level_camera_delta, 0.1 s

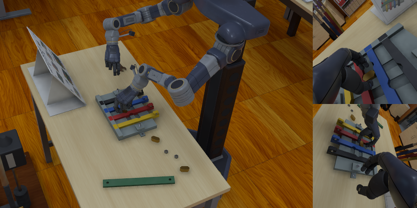R -139 1336 1636, 1 100 0, 10 0 -99, 35, tips 14 22 124, 24 71 125, 7 71 126, -10 40 66, -22 39 59. L -87 1412 1434, 0 100 0, 89 -1 46, 35, tips 15 -22 125, 24 -72 125, 6 -73 125, -10 -41 63, -21 -39 58. Base. Camera 2307, 4 69 72, 100 -5 0

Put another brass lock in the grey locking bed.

R500500500500500500500t500500500i500499500m500500500r500500500l501501499 L510480488500495500499t500500500i500500500m500502500r500500502l500500501 B500500500
